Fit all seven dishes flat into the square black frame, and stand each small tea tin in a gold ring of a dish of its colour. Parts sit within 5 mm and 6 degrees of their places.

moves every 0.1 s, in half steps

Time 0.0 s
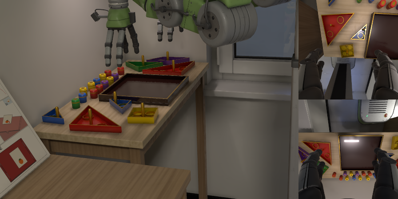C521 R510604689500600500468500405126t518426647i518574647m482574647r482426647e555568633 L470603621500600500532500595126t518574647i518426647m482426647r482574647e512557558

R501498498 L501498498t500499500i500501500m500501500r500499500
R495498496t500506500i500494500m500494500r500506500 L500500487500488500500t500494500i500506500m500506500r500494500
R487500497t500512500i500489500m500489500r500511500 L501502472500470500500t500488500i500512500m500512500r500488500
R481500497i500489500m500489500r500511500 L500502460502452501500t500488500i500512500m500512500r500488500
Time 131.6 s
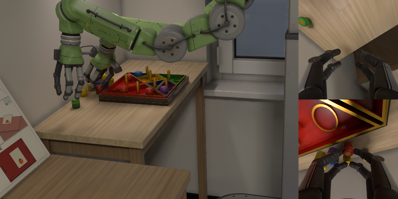C521 R439645685465588532432500426022t518481646i518519646m482508643r482492643e537599678 L427626607485598491551500414038t518527647i518473646m482473646r482527646e508591600

R504480501
R508460499
R524444494
R544442485
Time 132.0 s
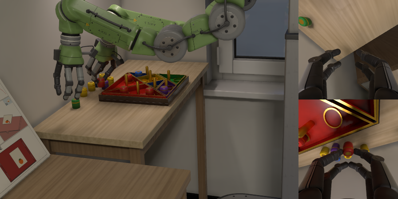C521 R441638685465588532432500426022t518481647i518519646m482507642r482493642e538599678 L427626607485598491551500414038t518527647i518473646m482473646r482527646e508591600

R564462478
R573486476
R564508478
R546518487
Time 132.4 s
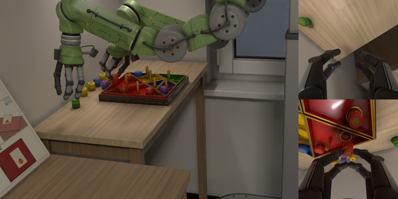C521 R455634679465588532433500426022t518481647i518519646m482507642r482493642e548603677 L427626607485598491551500414038t518527647i518473646m482473646r482527646e508591600

R524514494
R508506499
R503500500
hold
R503500500
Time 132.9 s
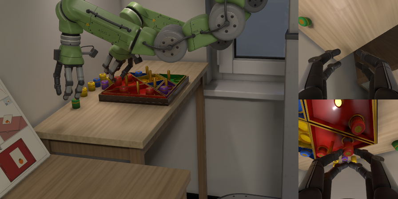C521 R457636679465588532432500426022t518481647i518519646m482507642r482493642e550604677 L427626607485598491551500414038t518527647i518473646m482473646r482527646e508591600

R503506503
R503514503
R502516501
R503514500
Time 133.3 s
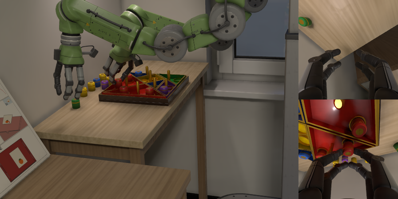C521 R457639679465588532432500426022t518481647i518519646m482507642r482493642e551605677 L427626607485598491551500414038t518527647i518473646m482473646r482527646e508591600

R503512500
R504510501
R502508501
R502506501
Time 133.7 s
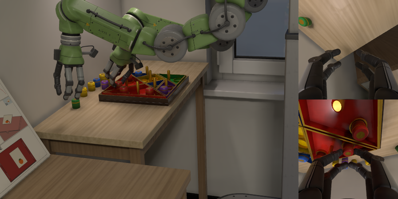C521 R457641679465588532432500426022t518481647i518519646m482507642r482493642e552606677 L427626607485598491551500414038t518527647i518473646m482473646r482527646e508591600

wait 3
Rt500505499i500493498
R502500501t500499500i500499500m500499500r500501500
Ri500501500m500501500r500499500
Rt500499500i500502500m500502500r500498500
Rt500498500i500502500m500503500r500497500
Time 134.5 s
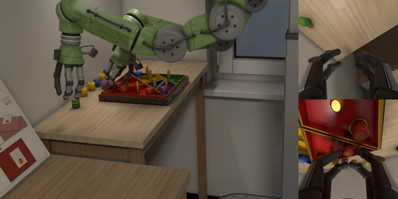C521 R457642679465588532432500426026t518479647i518521647m482508642r482492642e552606677 L427626607485598491551500414038t518527647i518473646m482473646r482527646e508591600

Rt500497499i500503499m500504500r500496500
Rt500493500i500507500m500513503r500487503
Rt500495500i500505500m500514503r500486503
Rm500513503r500487503
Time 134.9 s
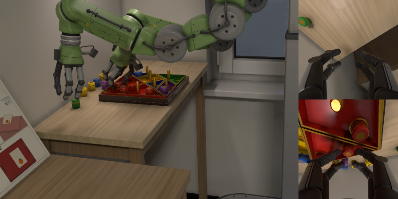C521 R457642679465588532432500426037t518473647i518527646m482520645r482480645e552606677 L427626607485598491551500414038t518527647i518473646m482473646r482527646e508591600

Rm500508502r500492502
Rm500505501r500495501
R503490500
R502478501
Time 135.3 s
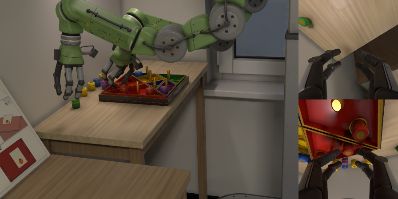C521 R457641679465588532432500426038t518473647i518527646m482526646r482474646e551606677 L427626607485598491551500414038t518527647i518473646m482473646r482527646e508591600

R492460512502504501500
R482450527503508503500
R465462549505510504500
R452482565506512505500
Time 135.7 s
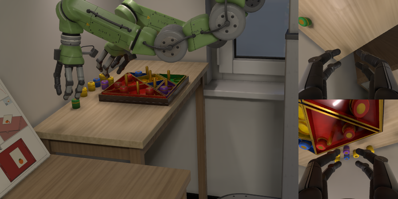C521 R453633684465587535429500430038t518473647i518527646m482527646r482473646e547603678 L427626607485598491551500414038t518527647i518473646m482473646r482527646e508591600

R452502565506512505500
R460516555505510507500
R476530537503508505500
R490536521503506503500
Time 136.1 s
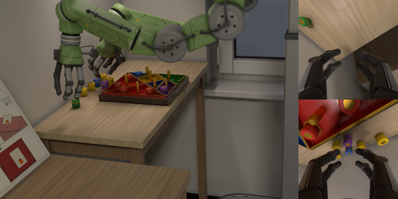C521 R444636696466585541424500435038t518473647i518527646m482527646r482473646e541601680 L427626607485598491551500414038t518527647i518473646m482473646r482527646e508591600

R499524507
R502506501500500503500
hold
hold
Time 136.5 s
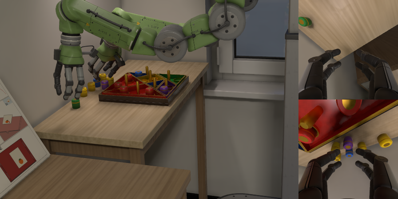C521 R444639697465584542423500436038t518473647i518527646m482527646r482473646e541602680 L427626607485598491551500414038t518527647i518473646m482473646r482527646e508591600

R502512501t500503500i500497500m500498500r500502500
R502524501t500505500i500492500m500492500r500508500
R502526501t500505500i500490500m500490500r500510500
R503520500t500505500i500495500m500496500r500504500
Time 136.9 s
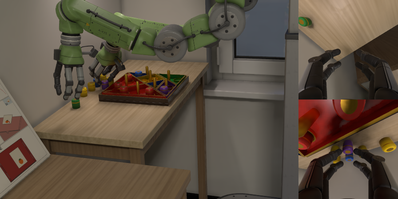C521 R444644697465584542423500436027t518478647i518520647m482520646r482481646e541602680 L427626607485598491551500414038t518527647i518473646m482473646r482527646e508591600

R503510500t500505500i500495500m500496500r500504500
R503504500t500503499i500497499
Rt500505498i500491497m500493498r500507498
Rt500508497i500486495m500489496r500511496
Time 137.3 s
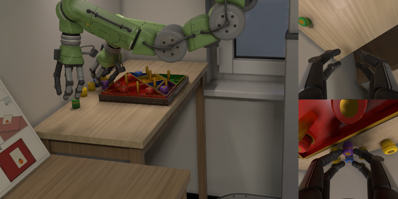C521 R444645697465584542423500436024t518479647i518519646m482515646r482485645e542603680 L427626607485598491551500414038t518527647i518473646m482473646r482527646e508591600

R502500501t500509497i500486495m500489496r500511496
Rt500510497i500485495m500491497r500508497
hold
R502496501m500498499
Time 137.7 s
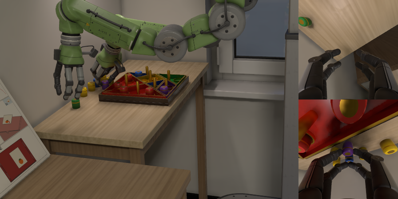C521 R444645697465584542423500436023t518480647i518518646m482507643r482493643e542603680 L427626607485598491551500414038t518527647i518473646m482473646r482527646e508591600

R504480501
R508458499500502500500
R521440494500504500500
R537430487500506500500
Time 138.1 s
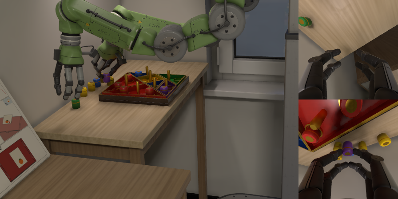C521 R447636696466584542422500438023t518479647i518518646m482507642r482493643e542602680 L427626607485598491551500414038t518527647i518473646m482473646r482527646e508591600

R564434478500510500500
R587444469500512500500
R604462465501514498500
R612478462501514498500
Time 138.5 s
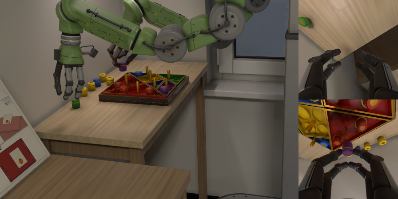C521 R465625690469584545417499444023t518479647i518518646m482507642r482493643e551604678 L427626607485598491551500414038t518527647i518473646m482473646r482527646e508591600

R618490461501514498500
R618498461501516498500
R615504462500516497500
R609510462500514497500
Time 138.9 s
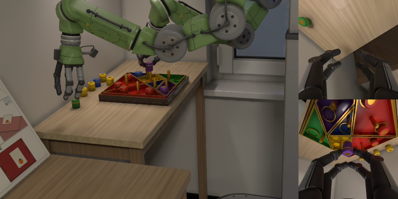C521 R490625681474584548412499453023t518479647i518518646m482507642r482493643e568606679 L427626607485598491551500414038t518527647i518473646m482473646r482527646e508591600

R594524467500510497500e565490519 Le499502502
R573536476501508498500
R549542486501506498500
R526542494498504499500
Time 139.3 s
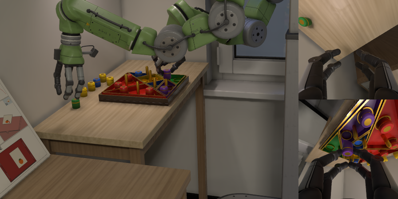C521 R503632677476583550410500457023t518479647i518518646m482507642r482493643e579606683 L427626607485598491551500414038t518527647i518473646m482473646r482527646e508591600

R510526498498504499500
R504510498
hold
hold
R502506501
